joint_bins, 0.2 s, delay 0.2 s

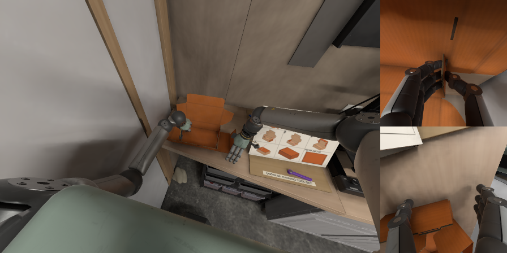R joints 88 21 -123 73 -51 18 -27, 571 -131 25, -10 18 -98, -99 12 12, 126, tips 0 -73 145, 23 72 147, 0 72 147, -23 72 147. L joints 19 10 -11 89 -29 -75 -46, 658 199 47, 49 2 -87, -6 100 -1, 0, tips 0 8 144, 23 -9 147, 0 -6 147, -23 -4 144. Torso joints 920. Base. Camera 126 20 717, 62 17 -77, 26 -97 0

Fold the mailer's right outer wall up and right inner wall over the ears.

127 130 132 130 132 130 128 255 128 128 128 128 128 128 128 128 128 128 128 128 128 128 128 128 128 128 128 0 128 128 128 128 128 128 128 128 128 128 128 128 128 128 128 128
